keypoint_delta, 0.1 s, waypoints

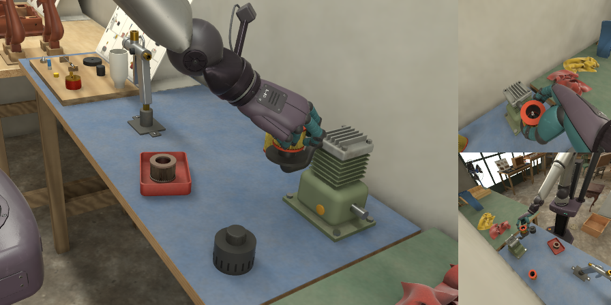R 131 334 701, 27 78 57, 90 0 -43, 46, tips 15 14 124, 23 75 126, 6 76 126, -10 43 56, -22 42 51. Camera 507, 4 48 88, 100 -8 0

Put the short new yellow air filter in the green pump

R500502500514500494486500506t501518497i499492499m500489498r500500500l500500500
